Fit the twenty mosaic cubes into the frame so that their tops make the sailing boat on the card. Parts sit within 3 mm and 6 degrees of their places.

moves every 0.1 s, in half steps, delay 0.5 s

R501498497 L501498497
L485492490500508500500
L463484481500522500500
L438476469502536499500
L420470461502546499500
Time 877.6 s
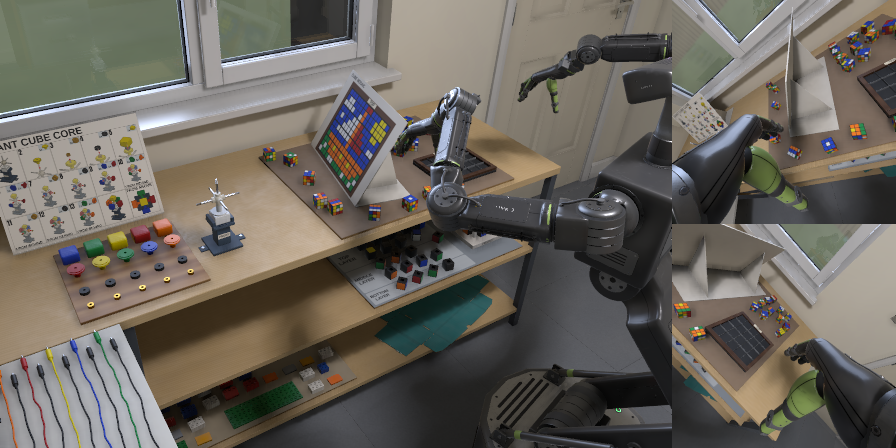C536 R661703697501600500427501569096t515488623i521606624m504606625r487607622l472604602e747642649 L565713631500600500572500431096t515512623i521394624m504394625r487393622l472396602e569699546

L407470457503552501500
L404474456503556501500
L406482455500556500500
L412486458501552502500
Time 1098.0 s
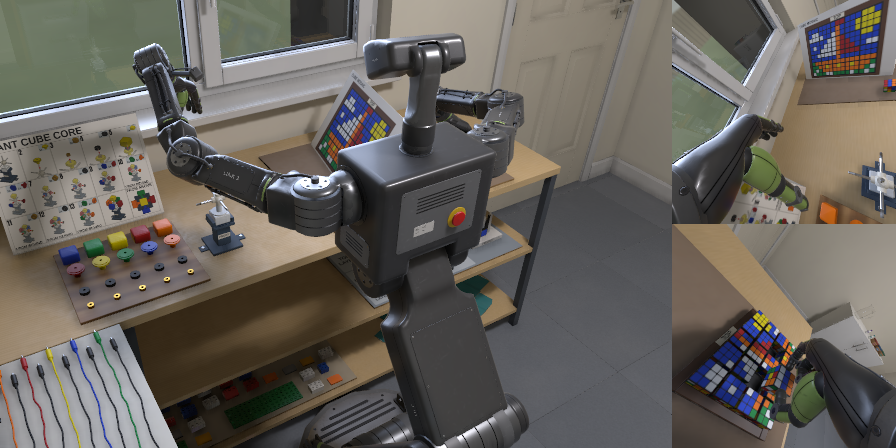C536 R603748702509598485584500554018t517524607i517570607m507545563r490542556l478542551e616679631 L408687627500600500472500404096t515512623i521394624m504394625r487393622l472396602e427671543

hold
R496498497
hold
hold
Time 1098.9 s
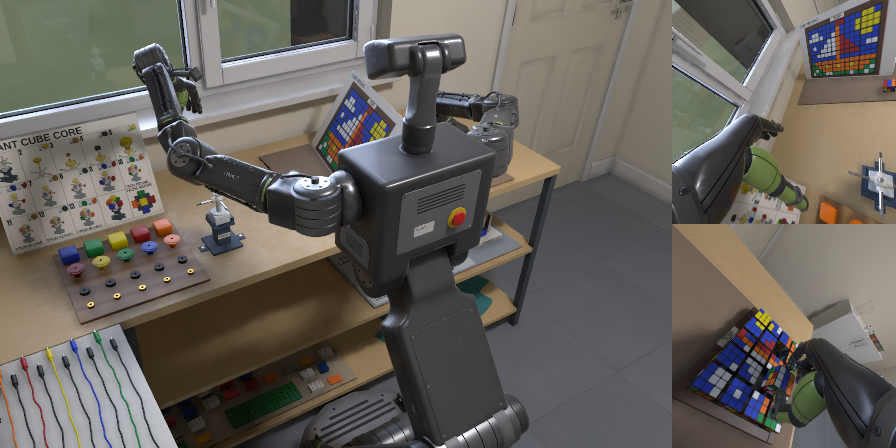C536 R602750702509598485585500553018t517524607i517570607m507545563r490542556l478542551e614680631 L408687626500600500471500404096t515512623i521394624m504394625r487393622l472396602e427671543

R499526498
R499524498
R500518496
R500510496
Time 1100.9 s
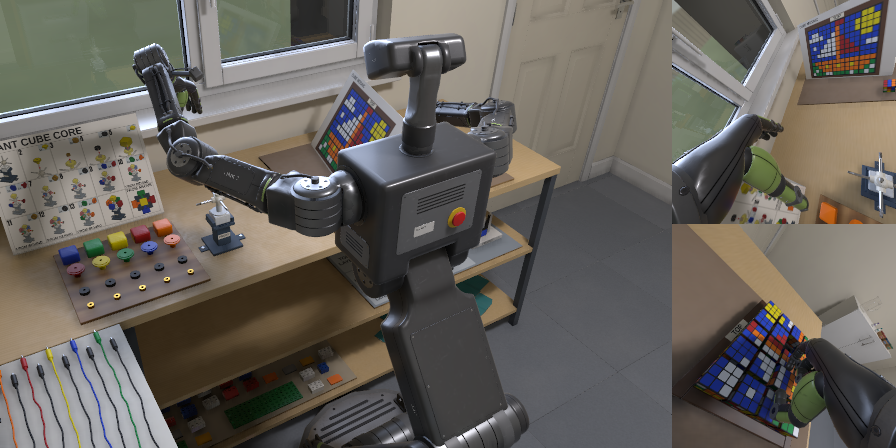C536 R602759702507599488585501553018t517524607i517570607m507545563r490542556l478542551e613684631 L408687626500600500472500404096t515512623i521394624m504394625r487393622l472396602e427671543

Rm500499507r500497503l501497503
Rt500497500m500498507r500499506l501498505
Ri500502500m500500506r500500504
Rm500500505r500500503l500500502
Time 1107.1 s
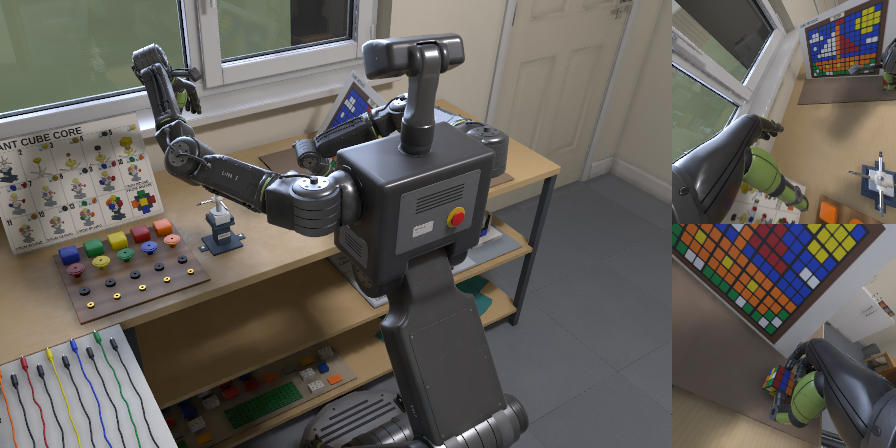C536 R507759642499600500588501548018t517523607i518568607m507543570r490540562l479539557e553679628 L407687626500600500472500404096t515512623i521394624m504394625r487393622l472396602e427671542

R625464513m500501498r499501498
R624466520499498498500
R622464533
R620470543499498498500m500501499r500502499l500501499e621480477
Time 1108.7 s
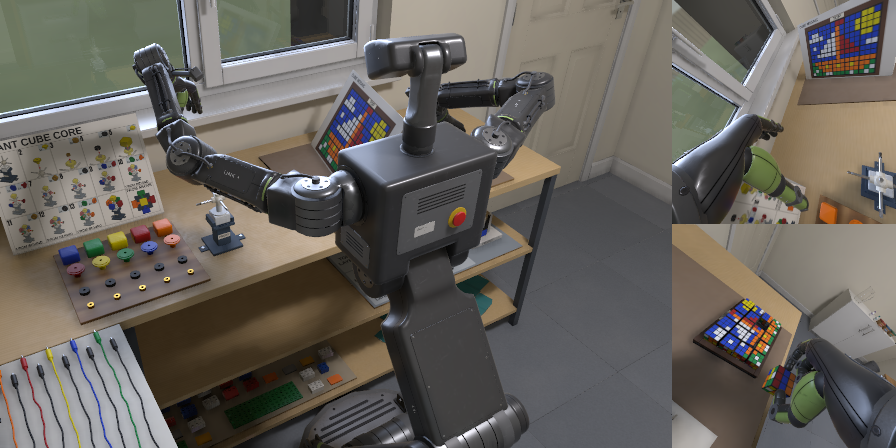C536 R591732675499600499586501551019t517523607i518568608m507545563r490543556l478541551e632662623 L408687626500600500472500404096t515512623i521394624m504394625r487393622l472396602e427670543

R545540571502498499500
R525534543
R509524518
R500508504
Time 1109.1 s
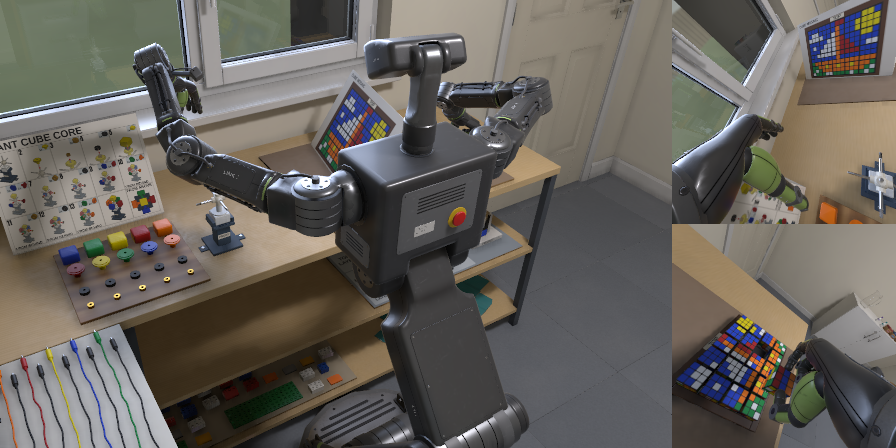C536 R608740697500600499585501552019t517523607i518568608m507545563r490543556l478541551e629665625 L408687626500600500471500404096t515512623i521394624m504394625r487393622l472396602e427670543

hold
R496498497503500501500
hold
hold
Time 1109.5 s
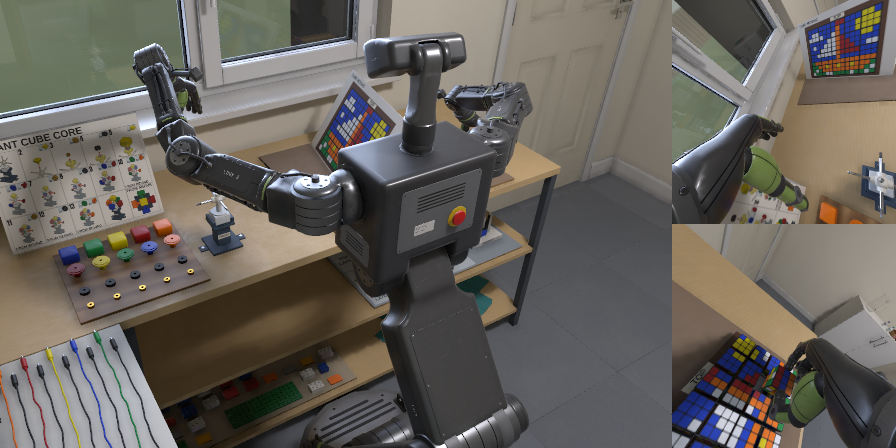C536 R619749712500600498585501553019t517523607i518568608m507545563r490543556l478541551e619672630 L408687627500600500472500404096t515512623i521394624m504394625r487393622l472396602e427670542

hold
hold
R497494495
hold
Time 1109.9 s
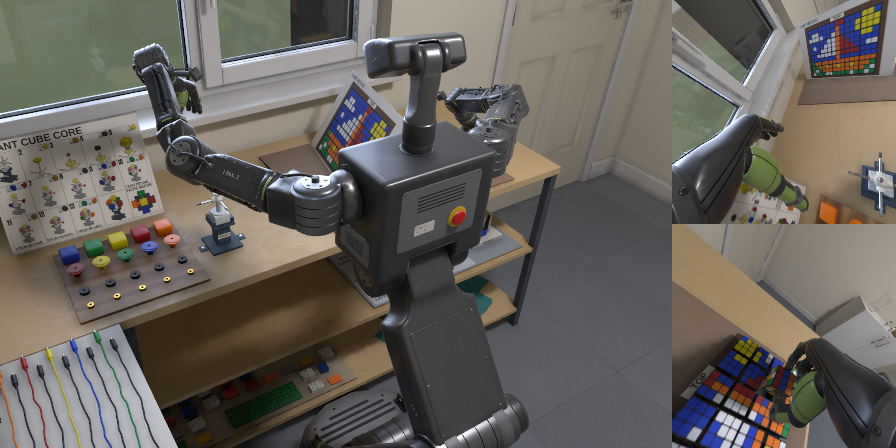C536 R619751713500600500585500553019t517523607i518568608m507545563r490543556l478541551e618673631 L408687626500600500472500404096t515512623i521394624m504394625r487393622l472396602e427670542

R498496496
hold
hold
R502502495499500503500
R503510494499498507500
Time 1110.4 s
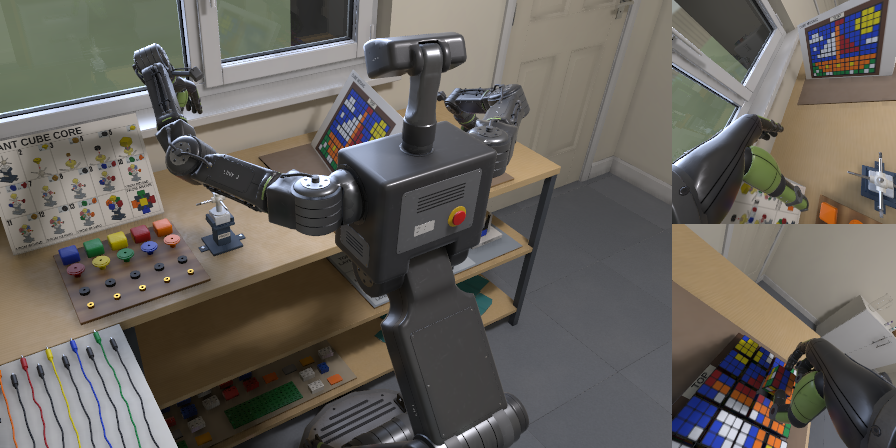C536 R618751713499600500585500553019t517523607i518568608m507545563r490543556l478541551e618673630 L408687626500600500471500404096t515512623i521394624m504394625r487393622l472396602e427670542

R503518494
R500522496499500503500
R496524497
R497522499
R501516497
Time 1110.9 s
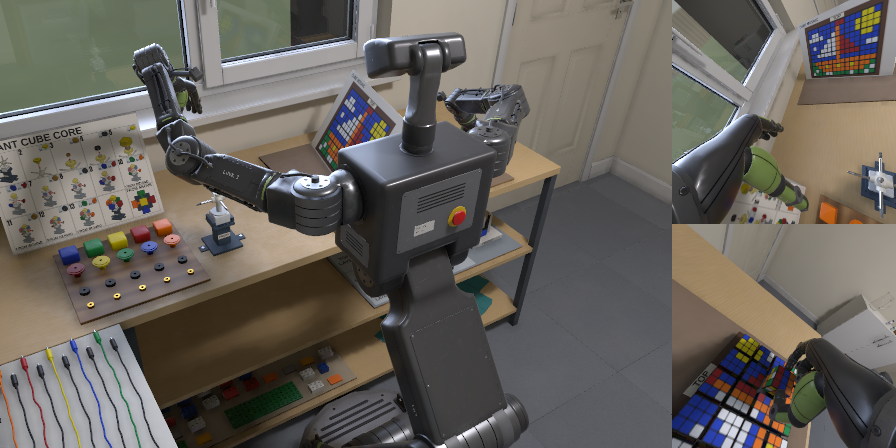C536 R618752713498600499585502553019t517523607i518568608m507545563r490543556l478541551e618673630 L408687626500600500472500404096t515512623i521394624m504394625r487393622l472396602e427670542

R500506496
R500500496
hold
hold
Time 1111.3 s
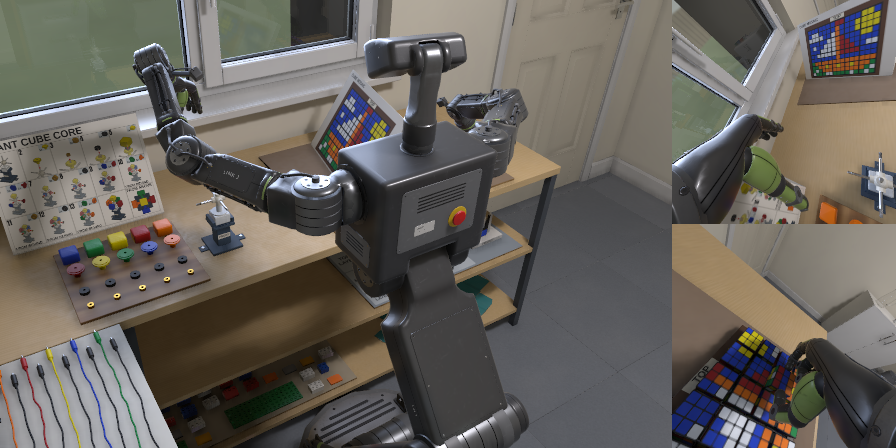C536 R618758713496600499584504553019t517523607i518568608m507545563r490543556l478541551e617676631 L408687626500600500472500404096t515512623i521394624m504394625r487393622l472396602e427670542

hold
Rt500505498i501494499
Rt500501500i500499500
Rt500498500i500502500
R498498496t499495500i499504500
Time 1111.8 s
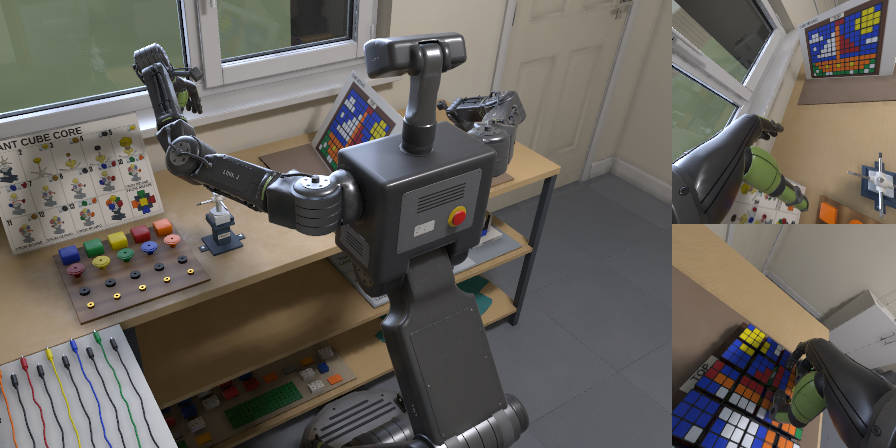C536 R619760713496600499584504553019t517523607i518568608m507545563r490543556l478541551e616678631 L408687626500600500472500404096t515512623i521394624m504394625r487393622l472396602e427670542

Rt498492501i499508500m500499503r500499502l500499502
Rt499496500i499509500m500499506r500497503l500498505
Rt500499499i499508500r500498506l500499504
R501498497i499505500m500500506r500499504
Ri499503500m500500505l501500502
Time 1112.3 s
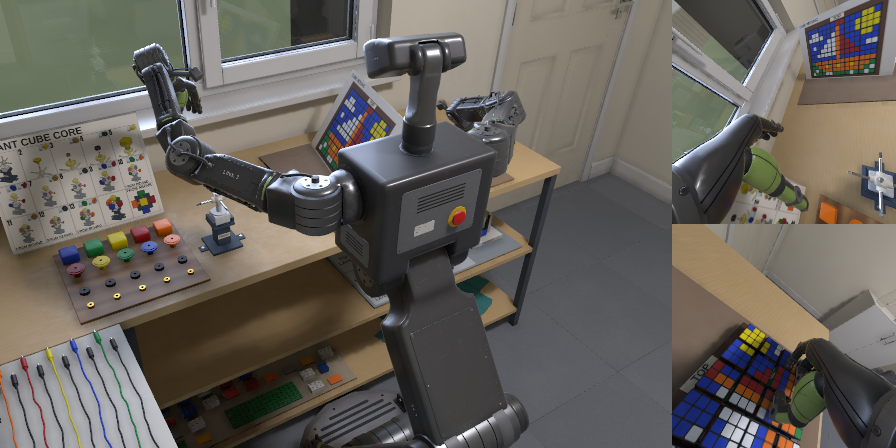C536 R619760713496600499584504553021t517522607i518569608m507545563r490543556l478541551e616678631 L408687626500600500472500404096t515512623i521394624m504394625r487393622l472396602e427670542

Rm499499505r500500502
R501492497i499501501r500500502
R501484497i499500501r500500502l500500502
R494476494i500498500r500500502
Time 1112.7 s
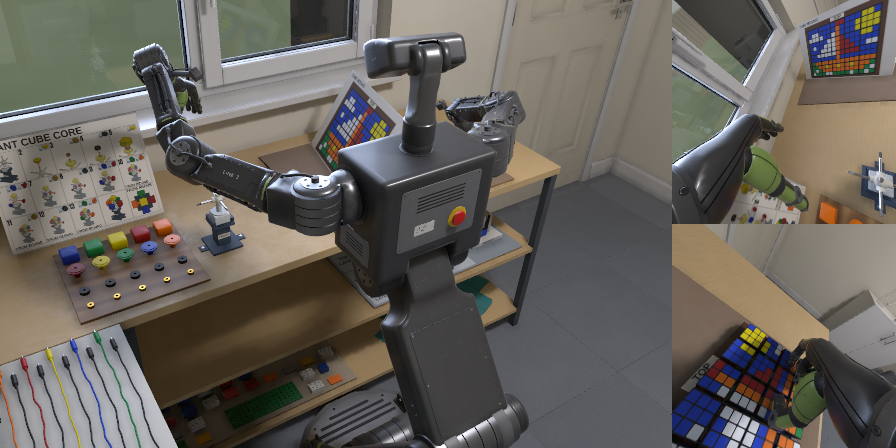C536 R618759713496600499584504553029t516517607i516578607m507544568r490540561l478539555e616678631 L408687626500600500472500404096t515512623i521394624m504394625r487393622l472396602e427670542

R487472489i500497500r500500502l500500502e506478499
R477472478498500496500r500500502
R460478467494500494500
R449488459493500490500i500499500
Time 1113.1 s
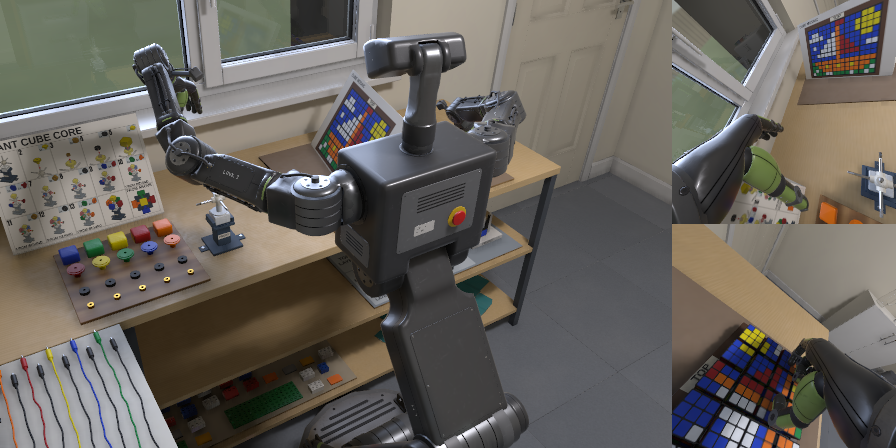C536 R619759713496600499584504553030t517517607i516580608m506543574r490540563l479539557e616678631 L408687626500600500472500404096t515512623i521394624m504394625r487393622l472396602e427670542

R445496457492500489500
R453502464493500490500
R469504476
R485504485
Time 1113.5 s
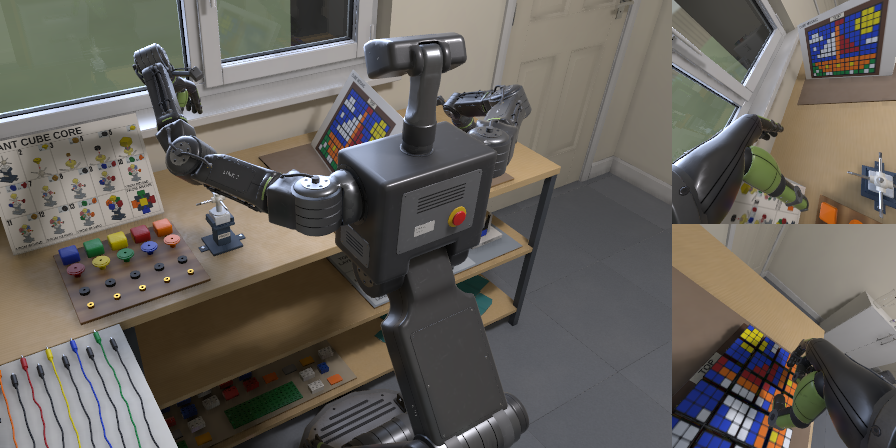C536 R615754710498600498585503553028t517517607i516577608m506543574r490540566l478539559e619673630 L408687626500600500471500404096t515512623i521394624m504394625r487393622l472396602e427670542

hold
hold
hold
R498496496
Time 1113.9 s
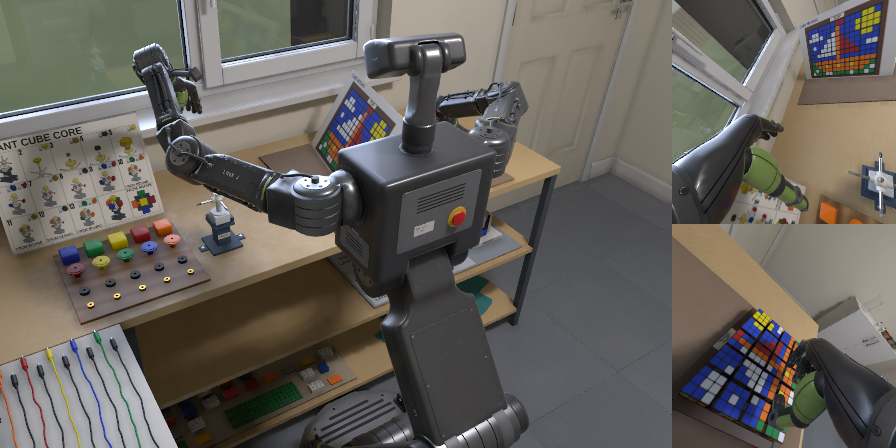C536 R605754702505600493585500553028t517517607i516576608m506543574r490540566l478539559e617672631 L408687626500600500472500404096t515512623i521394624m504394625r487393622l472396602e427670542

hold
hold
R501508497500502500500t499501500i500499500
R499518498t500505500i501495499m500500499r500500499l501500499e480506509
R499518498t500502500i500499500m500501500r499500500l501500500e481506508
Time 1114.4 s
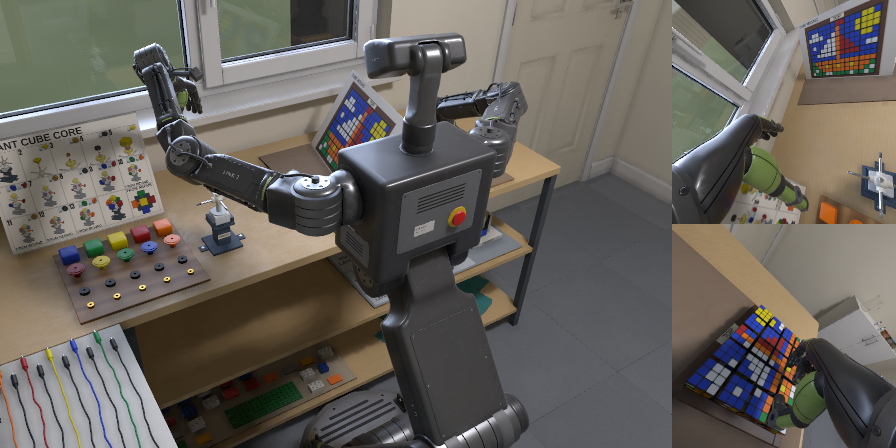C536 R604755701505600493585500553028t517517607i516576608m506543574r490540566l478539559e616672631 L408687626500600500471500404096t515512623i521394624m504394625r487393622l472396602e427670542

R499510498500500500500t501505499i501496499m501500499r500500499l500500499
R501508497t500499500i500501500m500500501r500500501l500500501
R499502498
hold
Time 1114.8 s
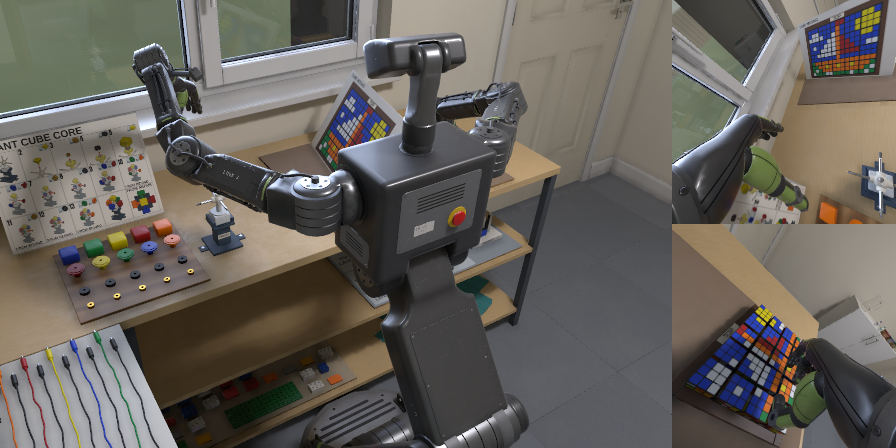C536 R603755700505600492585500553028t516517607i516576608m506543574r490540566l478539559e616672631 L408687626500600500472500404096t515512623i521394624m504394625r487393622l472396602e427670542

hold
R501498497
hold
hold
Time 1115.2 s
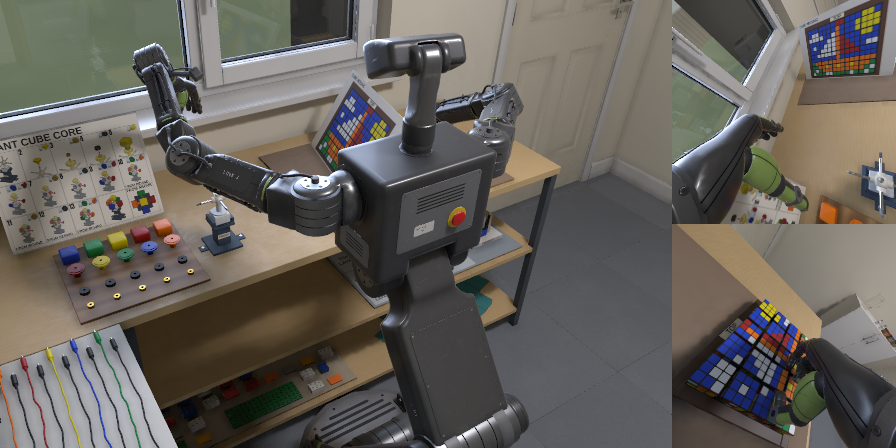C536 R603759701504600492585500553022t517522606i517573607m506543574r490540565l479539559e614673632 L408687626500600500471500404096t515512623i521394624m504394625r487393622l472396602e427670542

hold
Rt501510500i501490501
R500498496t500502500i500498500m500500499r500500499l500500499
Rt500502500i500497500m501500500l501500500
Rt500499499i500498499
R499498498t501502499i501494499m500500498r500500498l500500499
Rt500502499i500496499m500500497r500500497l500500497
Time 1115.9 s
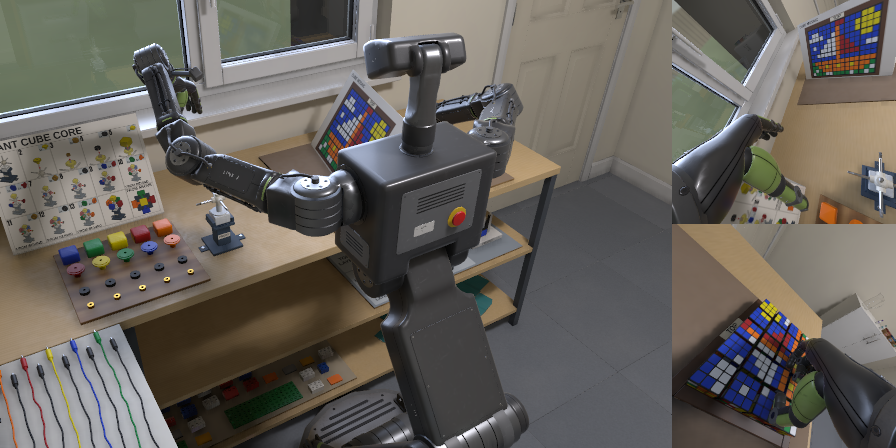C536 R603759701504600492585500553025t516519606i517574607m506543575r490540566l479539560e614674632 L408687626500600500472500404096t515512623i521394624m504394625r487393622l472396602e427670542

Rt500504499i500496499m500500497r500500497
Ri501495498m500500497r500500497l500500497
R501496497504500503500t500505499i501494498m500500497r500500497
R501492497507500505500i501493498m500500497r500500497l501501498
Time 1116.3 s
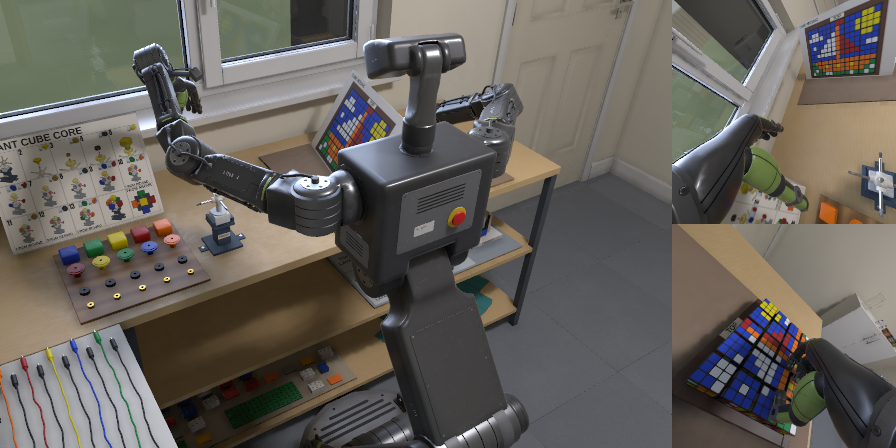C536 R603760700504600492585500553019t517523606i517569608m507543574r490540566l479539560e614674632 L408687626500600500472500404096t515512623i521394624m504394625r487393622l472396602e427670542

R501492497513500507500t500506498i501492497m500500497l501501498
R503494496515500508500t501507497i502491497m500500497r500501498l500501498
R502496495515500508500
R500498496514500509500m500500497r500501498l500501498
